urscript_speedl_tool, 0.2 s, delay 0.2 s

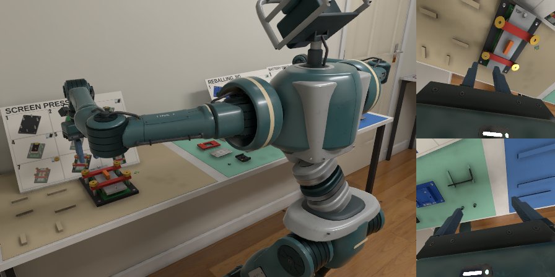R 399 425 1412, 0 100 -1, 82 1 57, 110. L -376 415 896, 0 100 0, 72 0 69, 34. Base. Camera 564, -1 37 93, 100 2 0

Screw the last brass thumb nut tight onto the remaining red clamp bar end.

halt
